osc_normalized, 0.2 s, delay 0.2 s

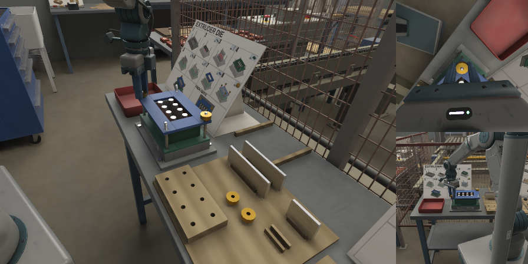R 531 130 117, -1 0 -100, 90 43 -1, 27. Base. Camera 143 -404 427, 64 51 -57, 64 -76 3

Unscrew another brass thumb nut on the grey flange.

[0.000, 0.000, 0.000, 0.001, 0.002, 0.705, 0.67, 0.000, 0.000, 0.000]
